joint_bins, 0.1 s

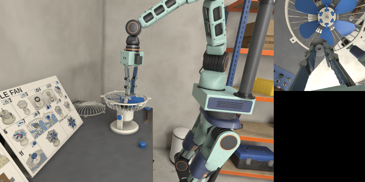R joints -56 29 -44 107 25 55 38, 460 166 243, -1 0 -100, -62 -79 0, 23. Torso joints 427. Base. Camera 369 941 449, 7 -96 -26, -99 -10 7

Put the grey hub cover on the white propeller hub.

139 130 129 127 129 127 118 0 128 128 128 128
